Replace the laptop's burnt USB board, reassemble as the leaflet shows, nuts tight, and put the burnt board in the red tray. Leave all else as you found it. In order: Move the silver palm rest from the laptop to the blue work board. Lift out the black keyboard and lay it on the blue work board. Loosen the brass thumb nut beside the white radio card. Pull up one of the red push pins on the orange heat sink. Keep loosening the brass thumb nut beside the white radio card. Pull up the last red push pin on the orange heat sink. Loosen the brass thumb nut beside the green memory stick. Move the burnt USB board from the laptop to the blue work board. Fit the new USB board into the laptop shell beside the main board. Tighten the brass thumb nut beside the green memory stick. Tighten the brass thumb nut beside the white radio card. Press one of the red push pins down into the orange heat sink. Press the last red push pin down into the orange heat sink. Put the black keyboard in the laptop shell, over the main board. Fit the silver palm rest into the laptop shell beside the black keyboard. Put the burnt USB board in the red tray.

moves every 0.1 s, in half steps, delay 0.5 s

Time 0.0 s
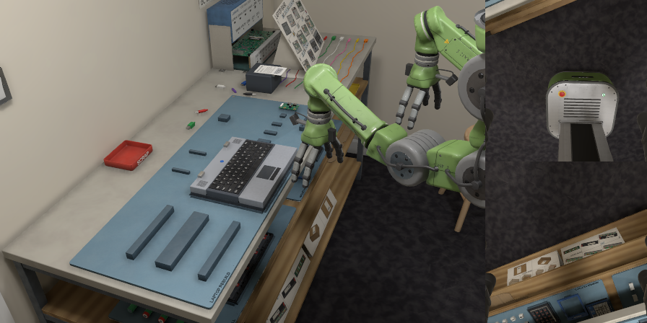C534 R613672561500600500429500430126t518426647i518574647m482574647r482426647e662637509 L538690524500600500571500570126t518574647i518426647m482426647r482574647e580643461

R501498498 L501498498
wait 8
Lt500499500i500502500m500498499r500498500
Lt500496500i500506501m500485493r500494501
Lt500482505i500520505m500485492r500481505
Lt500461507i500525505r500481504
Lt500462505i500525504m500495497r500482503
Lt500473501i500525502r500488501
Lt500485498i500525500r500490500
Lt500490497i500522498r500492499
Lt500490496i500515497r500493498
Lt500491495i500510496r500494498
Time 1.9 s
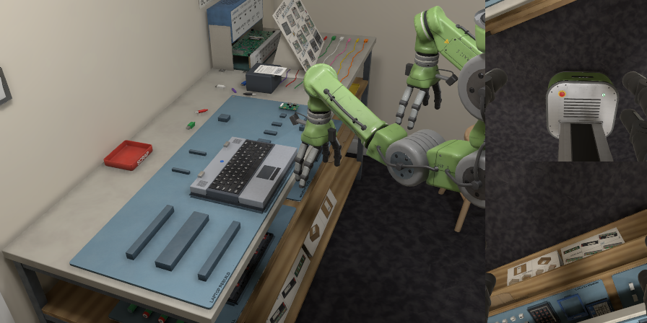C534 R613672561500600500429500430126t518426647i518574647m482574647r482426647e662637509 L538690524500600500571500570085t518547653i518446651m482412639r482557651e580643461

Li500508496r500494497
Lt500497498r500493497
hold
hold
hold
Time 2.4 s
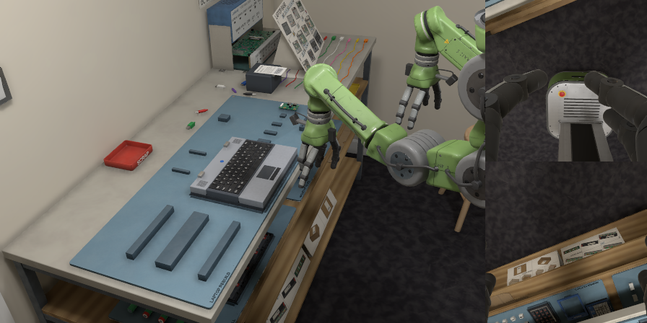C534 R613672561500600500429500430126t518426647i518574647m482574647r482426647e662637509 L538690524500600500571500570028t518521649i518477650m482410639r482542650e580643461

hold
L502498496
hold
hold
hold
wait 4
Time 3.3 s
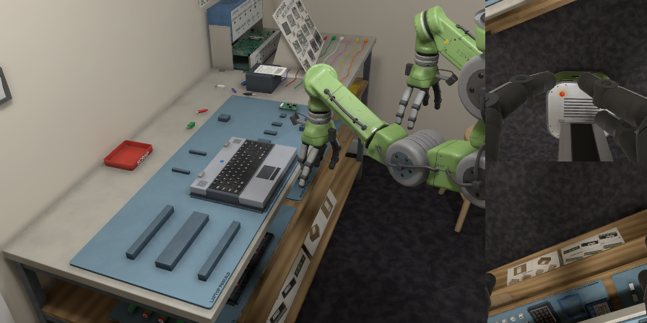C534 R613672561500600500429500430126t518426647i518574647m482574647r482426647e662637509 L538690524500600500571500570017t518517647i518484647m482410639r482534646e580643461

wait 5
Rt500504500i500496500m500513494r500504500
Rt500516504i500482505m500516492r500518505
Rt500538508i500475506r500519505
Rt500538505i500475504r500518503
Rt500529501i500475502r500512500
Rt500514498i500475500r500508499
Rt500510497i500478498r500508499
Rt500510496i500483497r500509499
Rt500511495i500489496r500509498
Rt500507496i500492496r500508498
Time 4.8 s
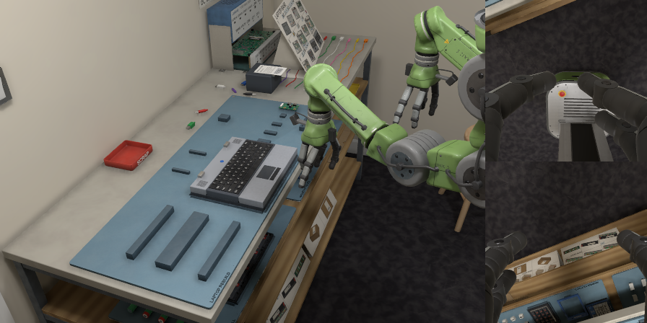C534 R613672561500600500429500430068t518464654i518548652m482589639r482447651e662637509 L538690524500600500571500570017t518517647i518484647m482410639r482534646e580643461

Ri500494497r500507497
hold
hold
hold
R502500496
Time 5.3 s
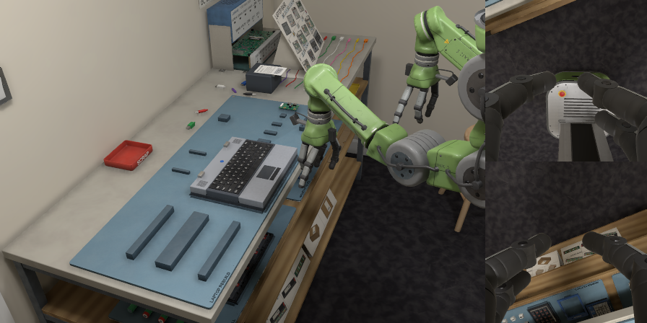C534 R613672561500600500429500430023t518482648i518521649m482589639r482460649e662637509 L538690524500600500571500570017t518517647i518484647m482410639r482534646e580643461

hold
R502498496
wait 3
R500498500501492503500 L503496495501492498500
R497496501503484504500 L502492492502484496500
R496496500504476506500 L502486487503476495500
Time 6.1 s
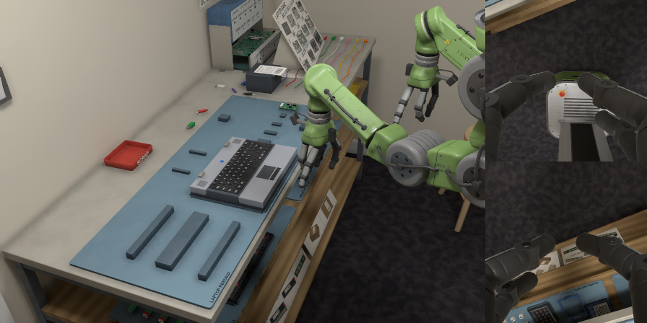C534 R613672560500600500429500430016t518484646i518516647m482589639r482466647e662637509 L538690524500600500571500570017t518517647i518484647m482410639r482534646e580643461

R493496501504466506500 L501482485504468493500
R490494502504460509500 L501480480505462491500
R489494504504456511500 L502478479505458491500
R489496504504456511500e498514504 L501476480503456490500
R490496502506456510500e498512504 L501478480504456488500e498492486
R489494504506456510500e499508502 L502480479504456488500e502490483
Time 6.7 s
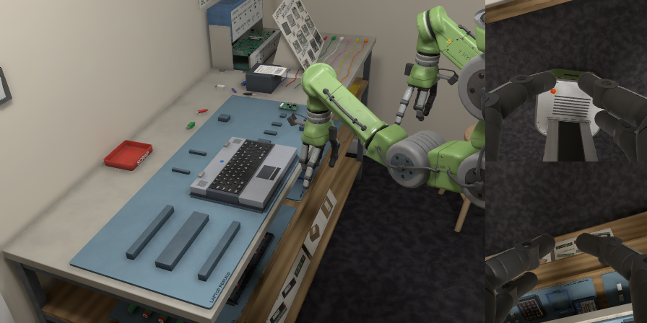C534 R612672561497600501440499420016t518484646i518516647m482589639r482466647e663638508 L538688522503600502560497580017t518517647i518484647m482410639r482534646e580643460

R489492504504456509500 L502476479503456490500e502492483
R491494504504456509500 L504478479505458491500e504494484
R489496504505456512500 L503478481505458491500
R490496502505456512500 L502480479504456488500
R489494504504456511500e494510512 L502478479504456488500e507494481
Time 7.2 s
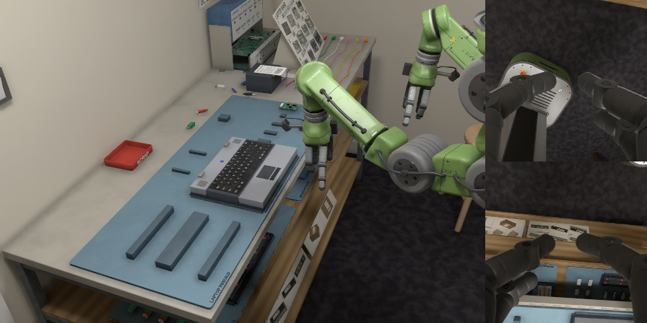C534 R608671562487599502477499403016t518484646i518516647m482589639r482466647e663641509 L538682517510599509523489597017t518517647i518484647m482410639r482534646e579643456

R489494504504456509500 L502476479505458491500e509494482
R489494504506456510500e496504507 L503478481505458491500e510496480
R491494504505456512500e498504504 L503478481504458488500e510496480
R491496504504456511500e491502518 L504478479504458488500
R491496504503460508500e491498518 L503482481503462490500
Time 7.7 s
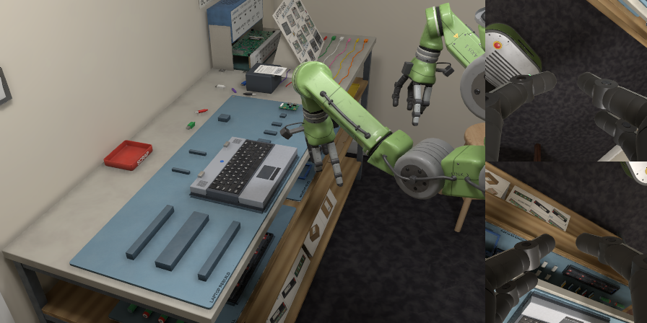C534 R605670563478597498519503402016t518484646i518516647m482589639r482466647e663641510 L539676512514597518481485597017t518517647i518484647m482410639r482534646e581642450

R491496504504466506500e493494514 L504484484502468492500
R495496502504476506500e496492507 L502488487503476495500
R498498499502484505500 L502492492502484496500
R499496497501492503500
L502498496500498500500
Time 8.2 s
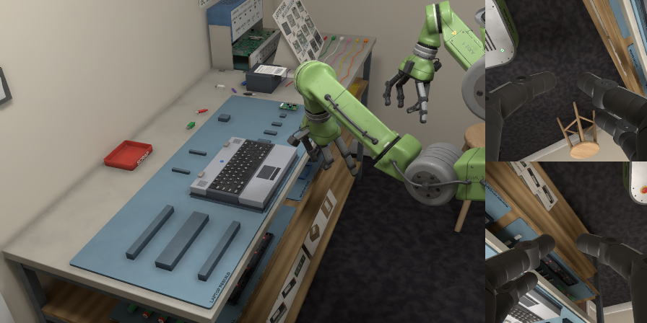C534 R601669565471595491557510418016t518484646i518516647m482589639r482466647e661642513 L539670508514595528443485581017t518517647i518484647m482410639r482534646e584642445

hold
hold
R503500499
R503510499e500510500 L501508498e500504500
R501524498e500526500 L503524499e500520500
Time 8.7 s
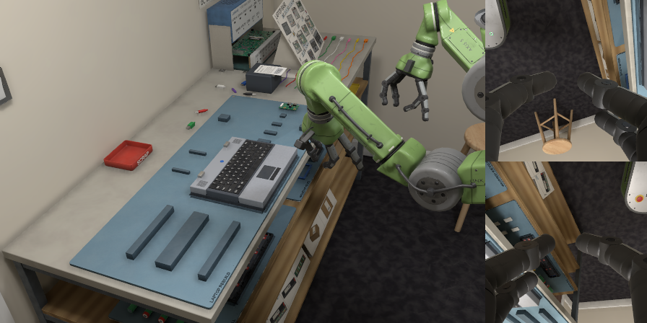C534 R600668565469594488570514430016t518484646i518516647m482589639r482466647e660640515 L540668506513594531430486570017t518517647i518484647m482410639r482534646e585643443

R501538498e500538500 L503540499e500538500
R500550500e500546500 L500548500e500548500
R502548501e500548500 L500546500e499546502
R501542498e500544500 L501542498e499544502
R502540496e500542500 L502542496e500542500
R502538496e499540502 L502538496e499540502
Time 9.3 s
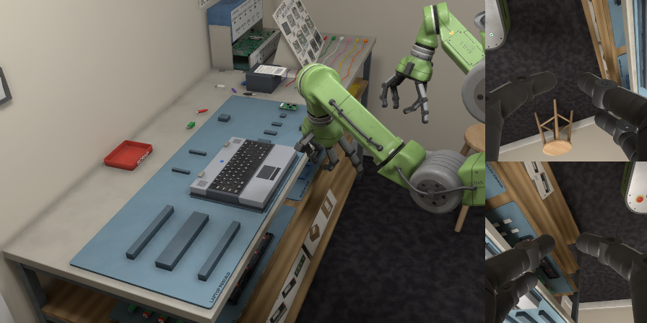C534 R600671565469594488569514429016t518484646i518516647m482589639r482466647e660643515 L540671505513594531430486570017t518517647i518484647m482410639r482534646e586645442

R503526499e498534504 L503526499e496532503
hold
hold
L501500498
Re497502501 Le497502501
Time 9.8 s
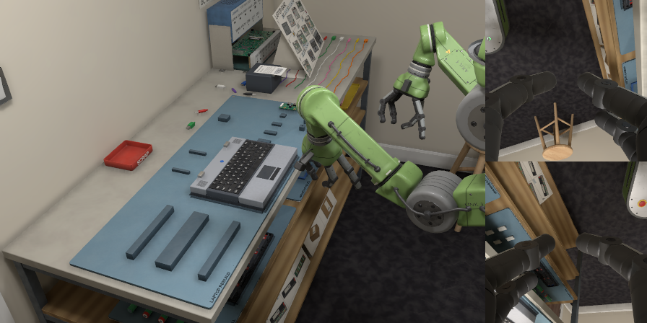C534 R600684565469594488569514429016t518484646i518516647m482589639r482466647e660655515 L539684506513594531430486570017t518517647i518484647m482410639r482534646e586658442

hold
hold
R501500498 B506499504
B514497511
B524495519
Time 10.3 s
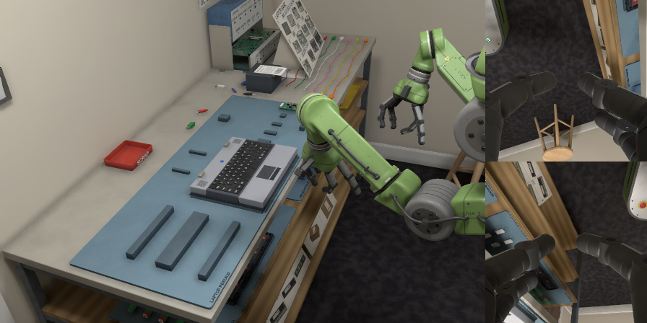C534 R600687565469594488569514429016t518484646i518516647m482589639r482466647e660659515 L540687506513594531430486570017t518517647i518484647m482410639r482534646e586662443

B533493525
B541492531
B547491536
B552490540
B555490543
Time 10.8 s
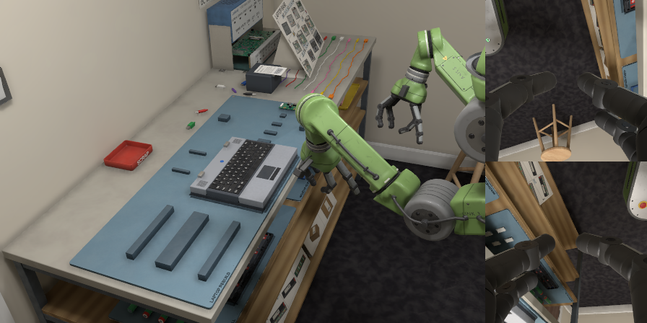C534 R597686566469594488570514430016t518484646i518516647m482589639r482466647e657659518 L538687506512594532429485569017t518517647i518484647m482410639r482534646e584662444

B556490544
B556490543
B554490542
B552491540
B546491536
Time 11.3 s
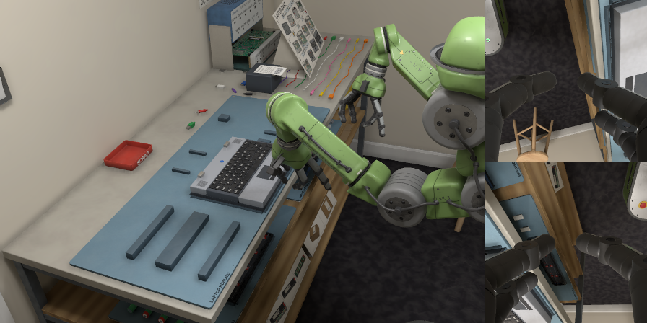C534 R570687579471594484578514439016t518484646i518516647m482589639r482466647e636659537 L518687511508594533421486560017t518517647i518484647m482410639r482534646e572662455

B540492530
B531494524
B523496518
B514497511
hold
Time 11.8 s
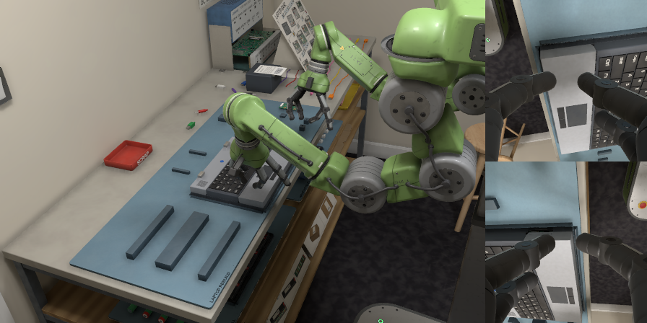C534 R532687589474594479587514453016t518484646i518516647m482589639r482466647e604659558 L492687514503594534413486547017t518517647i518484647m482410639r482534646e555662467

hold
hold
hold
hold
R503516495496500500500 L507516504502500496500
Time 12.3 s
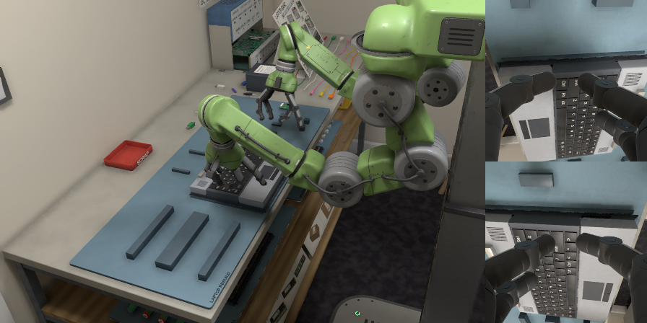C534 R512687591476594477591514460016t518484646i518516647m482589639r482466647e587659567 L478687514500594534409486539017t518517647i518484647m482410639r482534646e545662472

R513534487491498500500 L521532508506502492500
R524548479487498500500 L535546511510502489500
R528558476482498500500 L541554512511502488500
R525558477482498500500 L539556511511502488500
R519552480487500500500 L532550512510502489500
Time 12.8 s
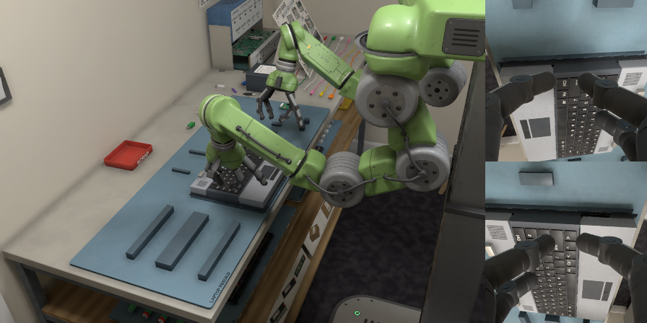C534 R512687591475594477591514460016t518484646i518516647m482589639r482466647e586659567 L479687513500594534409486539017t518517647i518484647m482410639r482534646e545662472

R511542488494500499500 L519542507505500494500
R503530495 L510532503
R499516493500500500500 L506518505
R496506485 L507508513
R495504479r500499501 L510506516
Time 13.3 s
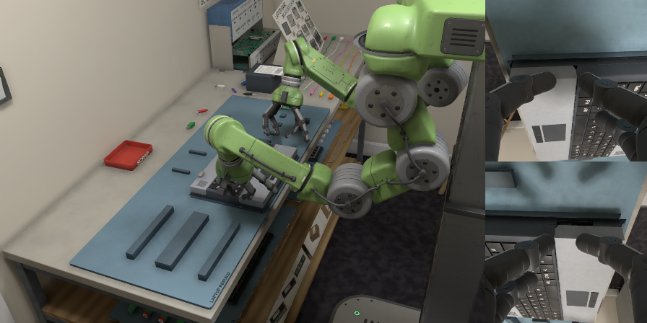C534 R517700586476590464591508460016t518484646i518516647m482589639r482466647e591666565 L487700517510591541409492540017t518517647i518484647m482410639r482534646e550670470

R495504479 L512504517r500501502
R493504479501500498500r500499502 L512504522498500499500
R492502476503500495500t500500501r500499503 L513502522496500500500r500502503
R492500476508500493500i500501502 L512500524490500502500t499499500i500500502r500503503
R492500476511500492500t499500501i500502503 L512500524486500502500i500499503
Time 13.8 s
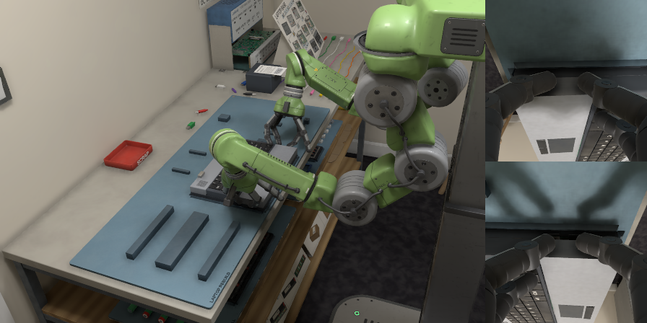C534 R518707583476589462591507460016t518484646i518516647m482589639r482466646e593670563 L490707519512589543409493540017t518517647i518484647m482410639r482534646e552674470

R490502475511500492500i500502504r500498501 L512500524486500502500t498498500r500504501
R492502476508500493500t498499500i500503503r500497499 L513502522488500501500i500499504r500505500
R494500477503502495500i500503503r500496498 L512500520494500499500
R495498479 L512498517t500501500i500499499r500501498
R494498481t500500499i500502498r500500499 L510498516t500501499i500497497r500501498
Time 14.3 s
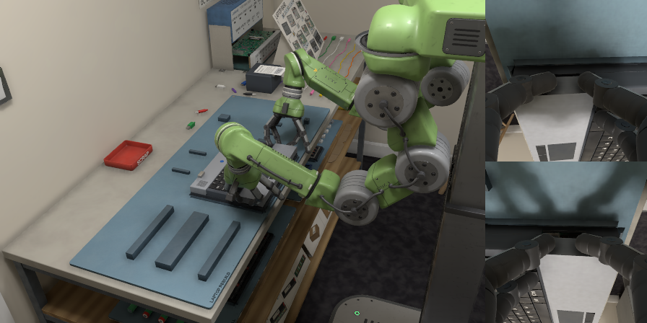C534 R518706582478593470591508460016t519484647i518516646m482589639r482466648e593669562 L490706520507593537409491539017t519517647i518484645m482410639r482534647e553673470

Ri500504497r500502500 Li500493497r500500497
Rt500499499i500506497 Lt500502499i500495497r500500499
Ri500504498 Lt499503501i500496500r500500501
R497494483t499498501i500503501 L512494513t498505502i500498503
R497480483t498497503i500500504 L510482507
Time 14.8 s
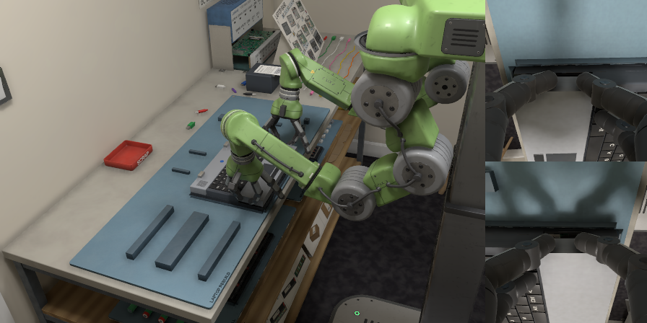C534 R517705582484597481591508460015t518484647i518515648m482589639r482464646e593668561 L490705520503597525409492540015t518516647i518485648m482410639r482535647e553671472

R495468479 L504470497
R483474453 L491472473504500497500t499500501i500501503
R472486427t500500499i500500502 L480484447t499498501i500502503
R464494412i500502502 L473494433t499497501i500502503
R462496407t499501498i500503502 L471498429t498495500i500500503
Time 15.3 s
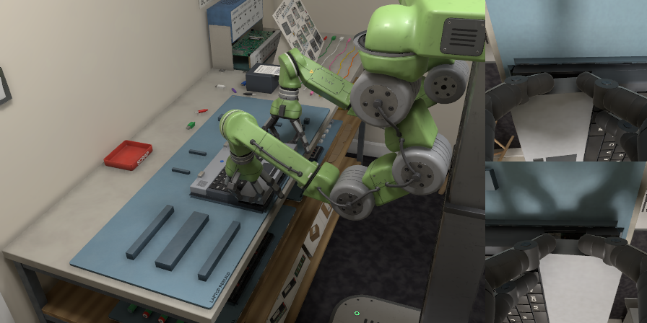C534 R517705582484597480591507460017t519485645i518518643m482589639r482466646e593668562 L490705521503597525409493540017t519516645i518483643m482410639r482535646e552671472

R463498405t499502498i500504502 L471498429t498495498i500498502
R464496408i500505502 L473498430i500496500
R464496408t499501500i500506501 L473498430
R464496408 L473500430
R464496408 L471500429
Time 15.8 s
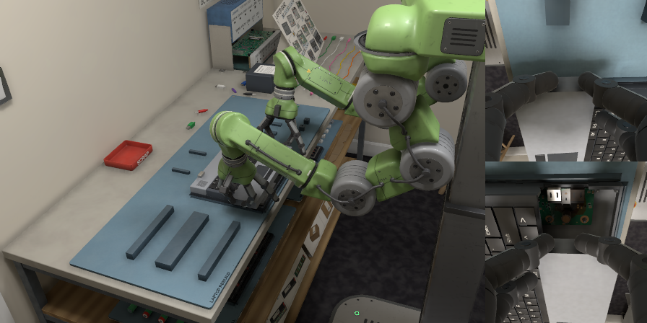C534 R512701571484597480591507460016t519483647i518515646m482589639r482466646e590667561 L485700509504597526409493540015t519517648i518486647m482410639r482535646e551667470

R464496408t501496503i500497499 L470498431
R464494408t501493504i500495499 L470498431
R463494410t501491505i500494499 L472498432
R463494410t501493503 L473500430t500504501i500501499
R463494410t500498501i500499501 L472500432t500508501i500502498
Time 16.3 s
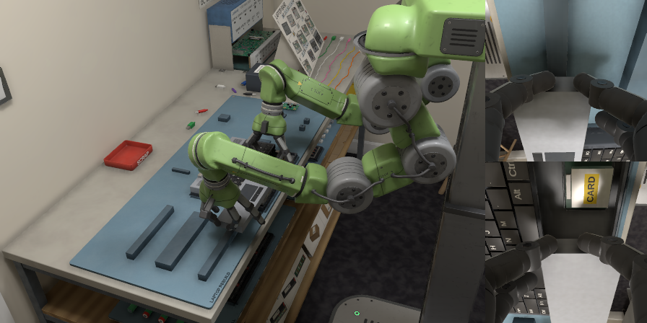C534 R502701549484597480591507460016t518486645i518518647m482589639r482466646e583670558 L475700487504596526409493540014t518513646i518483648m482410639r482535646e546663468

R463494410t499504497i500503502 L472500432t499510502i500503498
R465494409 L470498431t499510502
R465492410 L470498431t498507502i500498501
R466496416 L473502437t497502501i500493503
R477510435t499504499i500505500 L482518455
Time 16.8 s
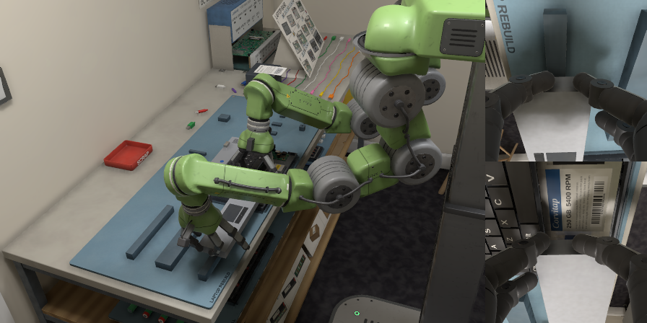C534 R492701527484597480591506460018t519478650i518512645m482589639r482466646e573669552 L466700465504596526409493540014t519513646i518483647m482410639r482535646e537658462

R486524457t499505499i500507500 L491532478
R494528477t498505499i500507500 L501536498t500494499i500495502
R499526488 L506534510t500491498i500492503
R500520491t497498501i500501501 L507528513t500488497i500490504
R500512491t497494502i500497502 L505520512t500490497i500490504
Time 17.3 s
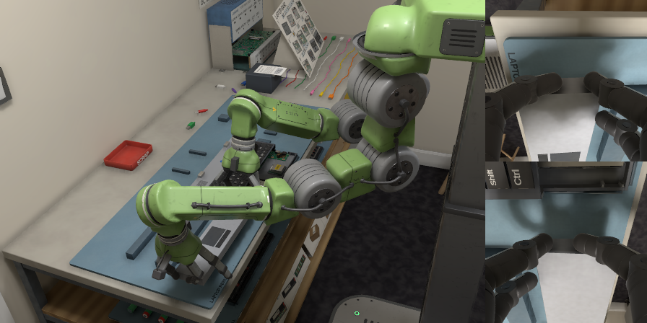C534 R483702506485597480591506460016t519482647i518514647m482589639r482466646e561666543 L456700444504596526409493540017t519522647i518488644m482410639r482535646e525653453

R503504495 L504512506t500495499i500494503
R504506500 L504512502t500504501i500500501
R504506506t501498500i500499499 L502510496
R506502510t503499500i500499498 L497504492t500511502i500507497
R506498510i500499499 Lt500509502i500509495
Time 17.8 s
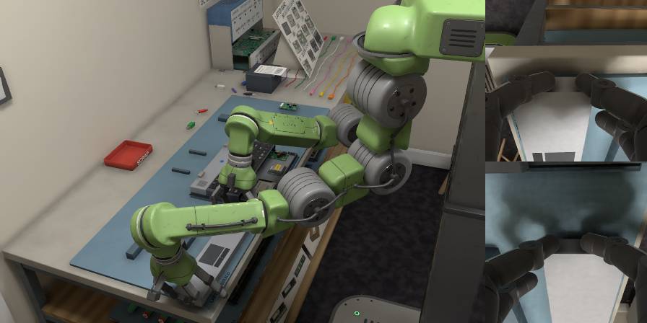C534 R481710501484597480591506460016t518487646i518520646m482589639r482466646e561668542 L454709439504597526409494540015t518512646i518481647m482410639r482535646e523657451

Rt501501500 Lt500504501i500505497
Rt499501500 Lt500499500i500501500
L504496500i500498502
R502500501 Li500498501
hold
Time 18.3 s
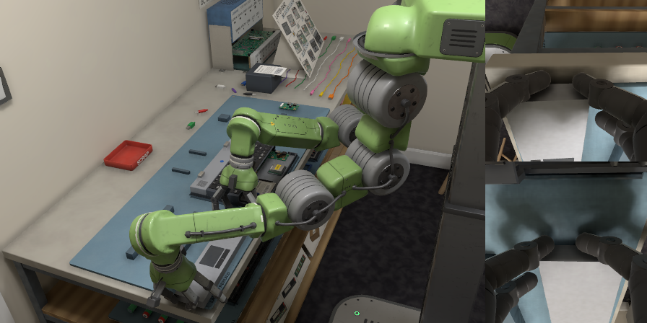C534 R481711502484596478591507460017t518483647i518516646m482589639r482466646e562670543 L453711438505596527409493540018t519514646i518480648m482410639r482535646e522658450

hold
R505484507 L503484499
R508466515 L502466501
R506444523 L500444509
R502428532499500502500 L498432521502500501500
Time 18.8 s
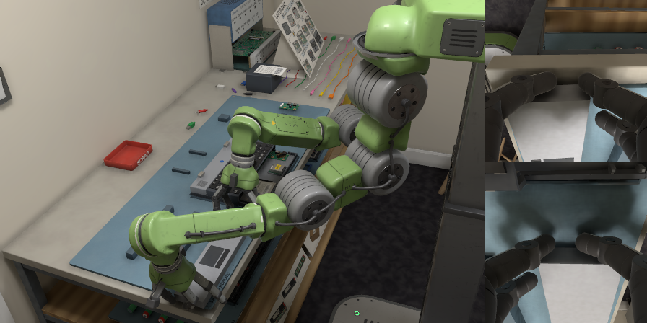C534 R482711503483596478591507460016t518484647i518516647m482589639r482466646e562670543 L453711438505596527409493540017t519517647i518484647m482410639r482535646e522657450

R504438558497498501500 L502440548503500499500
R511462584e498494517 L509458576e511476528
R517482598497500501500 L514478592504500497500e519490534
R521496605 L517494598
R523502606497500501500 L517500598
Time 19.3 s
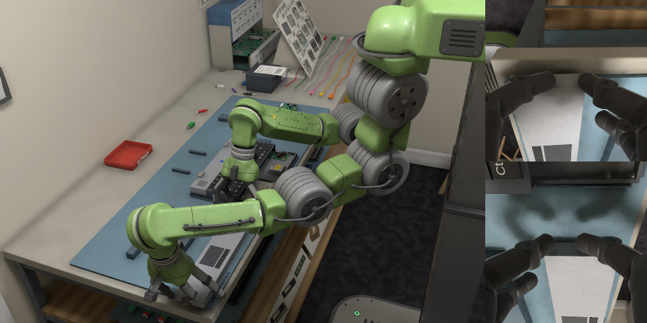C534 R482704506483596478591507460016t518484647i518516647m482589639r482466646e562668544 L453704438505596527409493540017t519517647i518484646m482410639r482535646e521654450

R519500604 L518500597505500498500
R520500602498500499500 L518500597
R520502602498500499500 L518500597
R521502605 L517500598503502499500
R521502605499500502500 L517500598505502498500
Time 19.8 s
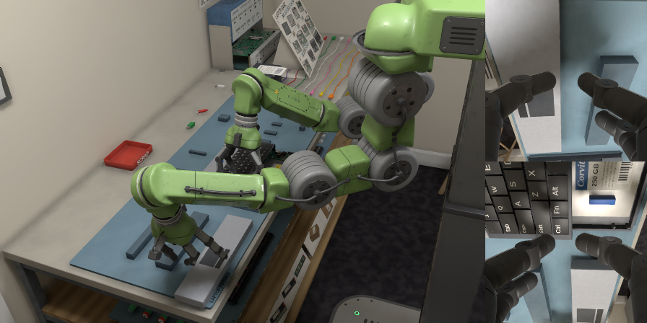C534 R485695527482595475591507460016t518484647i518516647m482589639r482466646e566668553 L455695458505596529408493540017t519517647i518484646m482410639r482535646e525650458

R521500605497500501500 L517500598
R521500605497500501500 L518498597504500500500
R519502604 L518498597504500500500
R519502599500500500500 L518500594504500497500
R518500592500500500500 L516500584504500497500
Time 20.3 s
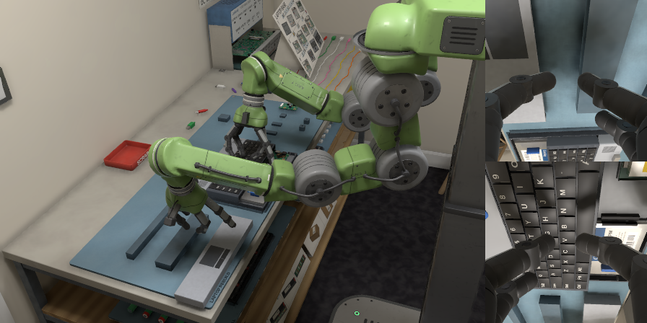C534 R490695555481594473591507460016t518484647i518516647m482589639r482466646e571668562 L459696485506595531409493540017t519517647i518484646m482410639r482535646e530656466

R516500580499500502500 L513498572504500500500
R513498558 L511498553
R510498538 L508498533
R505498516 L504498513
R503498504 L501498503
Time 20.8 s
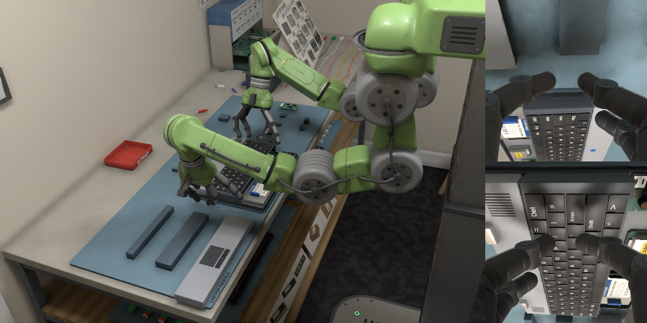C534 R495696584480593470591507460016t518484647i518516647m482589639r482466646e572665571 L464696512508594533409494540017t519517647i518484646m482410639r482535646e530661474

R501498498 L501500498
hold
R501502498 L503502499
R497514492 L505514507
R495526484 L507528513
